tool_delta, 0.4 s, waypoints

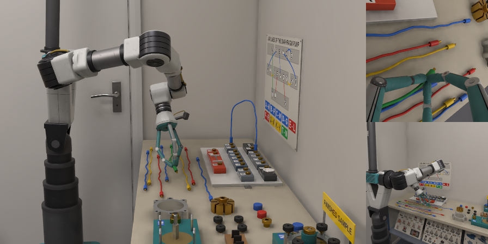R -34 528 1711, 19 81 -55, -69 -29 -66, 1, tips 0 -7 199, 5 3 198, -6 4 200. Base. Camera 583, 0 21 98, 100 0 0

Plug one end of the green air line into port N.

R506480476511496525499t500506498i496498498m510494496
